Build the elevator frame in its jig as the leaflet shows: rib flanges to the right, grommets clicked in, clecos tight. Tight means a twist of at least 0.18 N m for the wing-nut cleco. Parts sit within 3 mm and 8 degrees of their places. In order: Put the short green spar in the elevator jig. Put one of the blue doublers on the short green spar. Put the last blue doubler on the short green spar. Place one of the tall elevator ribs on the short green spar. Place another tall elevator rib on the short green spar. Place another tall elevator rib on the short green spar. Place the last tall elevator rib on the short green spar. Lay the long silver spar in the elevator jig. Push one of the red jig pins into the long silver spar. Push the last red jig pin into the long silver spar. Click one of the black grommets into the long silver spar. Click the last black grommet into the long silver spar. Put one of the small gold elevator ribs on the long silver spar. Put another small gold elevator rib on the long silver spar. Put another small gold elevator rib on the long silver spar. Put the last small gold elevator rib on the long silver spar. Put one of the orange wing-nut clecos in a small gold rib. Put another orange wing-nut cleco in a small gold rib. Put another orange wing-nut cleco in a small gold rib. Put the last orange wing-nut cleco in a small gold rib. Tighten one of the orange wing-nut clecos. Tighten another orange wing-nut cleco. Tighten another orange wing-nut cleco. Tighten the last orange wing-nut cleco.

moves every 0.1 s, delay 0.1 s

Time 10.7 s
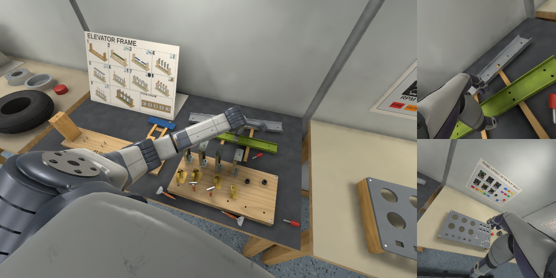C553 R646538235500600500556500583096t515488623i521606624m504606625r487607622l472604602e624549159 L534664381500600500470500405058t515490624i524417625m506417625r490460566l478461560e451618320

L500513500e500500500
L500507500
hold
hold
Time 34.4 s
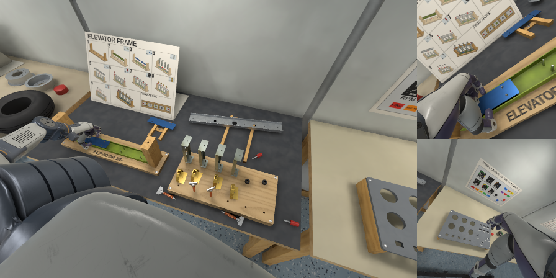C553 R646538235500600500556500583096t515488623i521606624m504606625r487607622l472604602e624549159 L369670376503600501469501405020t517478606i517430608m506455564r490458557l478459552e380585285

hold
hold
hold
hold
Lt500498499i500504499
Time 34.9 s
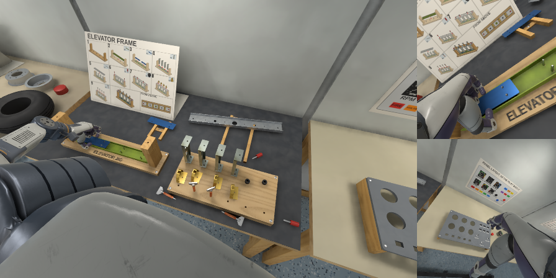C553 R646538235500600500556500583096t515488623i521606624m504606625r487607622l472604602e624549159 L369670375503600500469501405020t517478607i517430608m506455564r490458557l478459552e380585284

Lt500499500i500501500
Lt500501500i500499500
Lt500504500i500497500
Lt499506500i500494500
Lt498504500i499494500m500501504r500501504l500501503
Lt498503500m500501507l500501504
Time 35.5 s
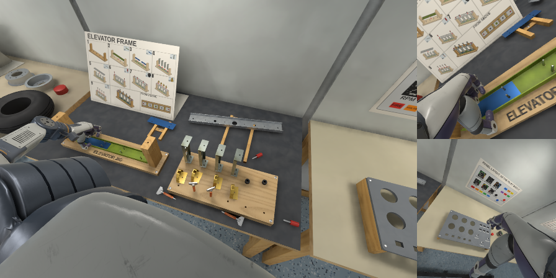C553 R646538235500600500556500583096t515488623i521606624m504606625r487607622l472604602e624549159 L369670375503600500469501405027t517482607i517426608m506455564r490458557l478459552e380585284

Lt499502500m500501507l500501503
Lm500500505r500500502
Lt501500500m500500503r500500502l501500502
Lm500500502
